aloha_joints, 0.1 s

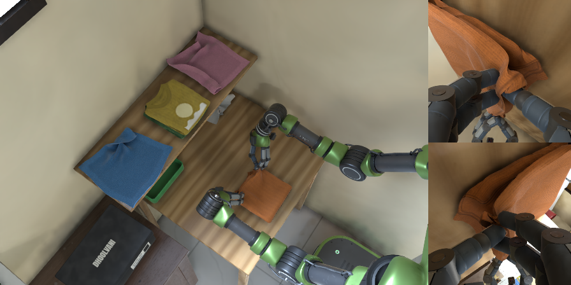R joints -1 29 70 -152 83 25, 616 -70 861, -39 62 -68, -86 0 50, 0, tips 0 -3 144, 12 7 148, -12 -2 144. L joints 0 28 71 -151 83 24, 611 80 859, -39 -63 -67, 86 0 -51, 0, tips 0 10 146, 12 -8 148, -12 -6 147. Torso joints 598. Base. Camera 308 556 2493, 29 -34 -90, -81 -58 -4
[-0.001, 0.493, 1.243, -2.637, 1.456, 0.419, 0.00, 0.000, 0.010, 0.146, 0.012, -0.008, 0.148, -0.012, -0.006, 0.147, -0.022, 0.510, 1.222, -2.646, 1.442, 0.429, 0.00, 0.000, -0.003, 0.144, 0.012, 0.007, 0.148, -0.012, -0.002, 0.144, 0.598, 0.000, 0.000, 0.000]

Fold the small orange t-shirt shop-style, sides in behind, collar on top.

[-0.001, 0.485, 1.269, -2.638, 1.464, 0.425, 0.00, 0.000, -0.022, 0.124, 0.012, 0.021, 0.132, -0.012, 0.019, 0.132, -0.021, 0.505, 1.242, -2.643, 1.453, 0.431, 0.00, 0.000, 0.025, 0.125, 0.012, -0.024, 0.131, -0.012, -0.022, 0.131, 0.598, 0.000, 0.000, 0.000]
